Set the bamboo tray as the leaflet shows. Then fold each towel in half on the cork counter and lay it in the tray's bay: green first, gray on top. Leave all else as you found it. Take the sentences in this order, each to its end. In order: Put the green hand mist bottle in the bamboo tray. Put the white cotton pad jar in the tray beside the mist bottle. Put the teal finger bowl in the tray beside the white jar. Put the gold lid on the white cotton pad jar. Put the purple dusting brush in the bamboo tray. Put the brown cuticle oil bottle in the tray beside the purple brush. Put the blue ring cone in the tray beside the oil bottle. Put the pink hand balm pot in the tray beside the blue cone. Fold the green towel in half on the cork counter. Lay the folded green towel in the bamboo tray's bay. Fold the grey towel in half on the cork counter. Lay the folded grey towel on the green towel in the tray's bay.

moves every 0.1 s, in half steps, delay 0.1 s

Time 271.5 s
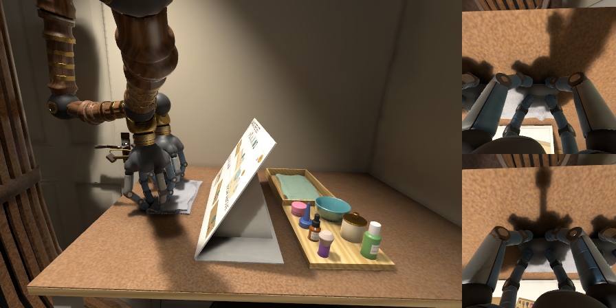C516 R445583404510599499572493569043t500469679i531500678m500531679r469500679e472468318 L446583443511599500431507572043t500532679i532500679m500469678r469501679e338520470

Rt500502500i498500500m500498500r502500500 Lt500497500i498500500m500502500r502499500
Rt500505500i496500500m500495500r504500500 Lt500495500i495500500m500504500r504499500
R498502499
Rt500505500i496500500m500495500r505501500 Lt500495500i495500500m500505500r505499500
Rt500505500i496500500m500494500r505501500 Lt500495500i495500500m500505500r505499500
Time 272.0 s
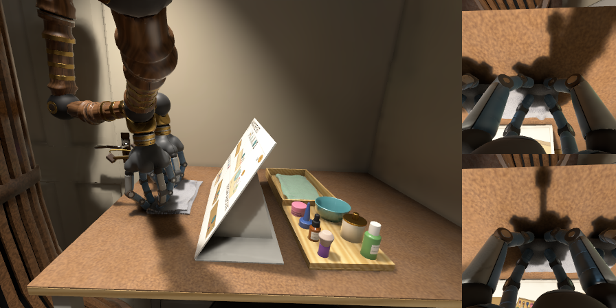C516 R445583404511599499572493569036t500473679i528500679m500529679r470499679e472468318 L446583443511599500431508572036t500527679i528500679m500471679r471501679e338520470

Rt500505500i496500500m500494499r506501499 L496502501t500495500i495500500m500506500r505499500
Rt500505500i495500500m500498499r506501499 Lt500495500i495500500m500506500r505500500
Rt500505500i495500500r506500500 Lt500495500i495500500m500502499r506500500
Rt500505500i495500500r506500500 Lt500495500i495500500r506500500
Rt500505500i495500500r501500500 Lt500495500i494500500r507500499
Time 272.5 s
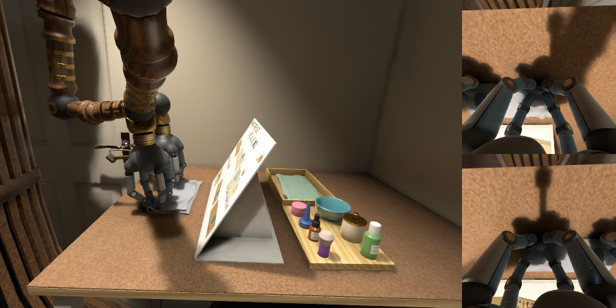C516 R445583404511599499572493569026t500481679i522500679m500527679r475500680e472468318 L446583443511599500431508572026t500519679i521500679m500473680r477500680e337520470

Rt500505500i494500500 Lt500495500i494500500r508500499
Rt500505500i494500500 Lt500495499i493500499r503500498
Rt500505500i493500499r501500499 Lt500494500i493500499
Rt500506500i493500499 Lt500495500i493500499
Rt500506500i493500499 Lt500495500i493500499
